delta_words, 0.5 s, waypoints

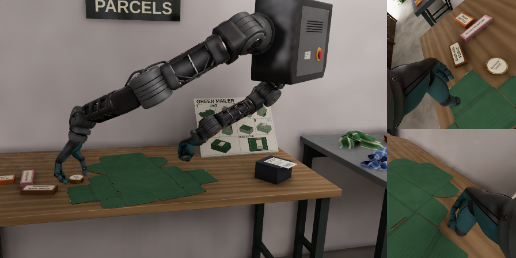R -34 565 1594, -22 97 -10, -58 -5 81, 0, tips 17 41 104, 19 50 106, 7 45 63, -10 43 56. L -416 517 1284, 29 95 8, 92 -30 27, 53, tips 15 -13 124, 21 -80 126, 4 -81 125, -13 -81 122. Base. Camera 597, 1 25 97, 100 -3 0

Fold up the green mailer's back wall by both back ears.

R right 2 down 15 away 2 tipaway 0t503511494i503490493m500500504r500498503 L left 7 down 37 near 7 ccw 2 tipleft 1 open 1t500500500i500500499r500500500
